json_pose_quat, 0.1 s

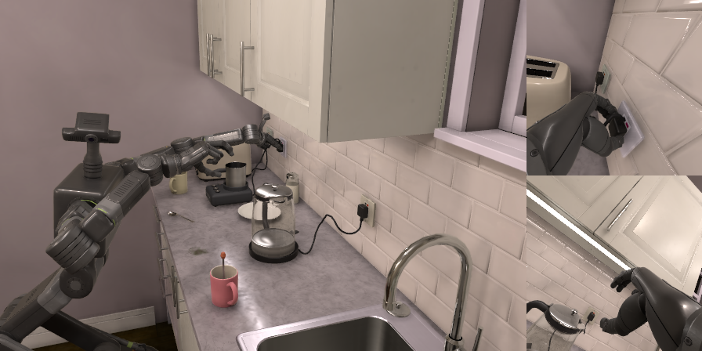R 499 -225 357, 82 26 -51, 48 16 86, 60, tips 15 9 124, 24 84 126, 6 84 125, -10 40 66, -22 39 60. L 740 544 189, 79 23 -57, 26 -97 -3, 29, tips 12 -24 124, 22 -68 125, 4 -68 126, -10 -42 56, -22 -41 51. Base. Camera 534 -1591 800, 6 94 -33, 100 -6 0
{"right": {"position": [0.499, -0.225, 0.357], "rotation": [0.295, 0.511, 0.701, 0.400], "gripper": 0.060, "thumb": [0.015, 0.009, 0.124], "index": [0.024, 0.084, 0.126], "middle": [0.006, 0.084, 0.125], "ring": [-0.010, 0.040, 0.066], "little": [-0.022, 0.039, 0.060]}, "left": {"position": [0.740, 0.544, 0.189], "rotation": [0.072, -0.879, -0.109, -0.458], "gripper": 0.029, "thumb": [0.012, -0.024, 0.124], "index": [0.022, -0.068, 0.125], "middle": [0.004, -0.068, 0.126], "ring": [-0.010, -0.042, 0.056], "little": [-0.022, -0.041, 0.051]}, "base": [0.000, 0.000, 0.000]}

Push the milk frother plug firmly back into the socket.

{"right": {"position": [0.502, -0.224, 0.356], "rotation": [0.294, 0.511, 0.701, 0.400], "index": [0.024, 0.085, 0.126], "little": [-0.021, 0.039, 0.060]}, "left": {"position": [0.741, 0.544, 0.191], "rotation": [0.077, -0.878, -0.102, -0.462], "gripper": 0.015, "thumb": [0.019, -0.061, 0.109], "index": [0.021, -0.049, 0.119], "middle": [0.005, -0.049, 0.118], "little": [-0.021, -0.041, 0.051]}}
